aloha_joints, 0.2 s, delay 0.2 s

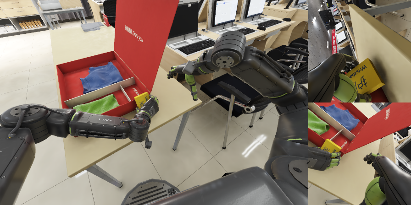R joints 62 62 -39 130 70 -90 41, 420 -231 193, 0 0 -100, 96 27 0, 96, tips 15 -31 112, 21 124 112, 4 124 113, -13 124 110, -29 120 89. L joints 79 9 -109 109 2 -74 29, 485 -83 52, 84 23 -49, -27 96 0, 65, tips 15 -8 125, 21 -88 125, 4 -88 125, -12 -88 121, -28 -87 109. Torso joints 336. Base. Head -16 49. Camera 97 -24 522, 63 -18 -75, -28 -96 0
[1.372, 0.164, -1.902, 1.904, 0.030, -1.291, 0.507, 0.68, 0.015, -0.008, 0.125, 0.021, -0.088, 0.125, 0.004, -0.088, 0.125, -0.012, -0.088, 0.121, -0.028, -0.087, 0.109, 1.078, 1.089, -0.685, 2.265, 1.221, -1.575, 0.716, 1.00, 0.015, -0.031, 0.112, 0.021, 0.124, 0.112, 0.004, 0.124, 0.113, -0.013, 0.124, 0.110, -0.029, 0.120, 0.089, 0.336, 0.000, 0.000, 0.000, -0.279, 0.849]

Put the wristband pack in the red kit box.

[1.379, 0.182, -1.822, 1.939, 0.199, -1.251, 0.498, 0.52, 0.015, -0.018, 0.124, 0.021, -0.082, 0.125, 0.004, -0.086, 0.125, -0.012, -0.087, 0.121, -0.028, -0.087, 0.109, 1.077, 1.089, -0.686, 2.265, 1.220, -1.574, 0.716, 1.00, 0.015, -0.031, 0.112, 0.021, 0.124, 0.112, 0.004, 0.123, 0.114, -0.013, 0.124, 0.110, -0.029, 0.119, 0.090, 0.336, 0.000, 0.000, 0.000, -0.278, 0.849]
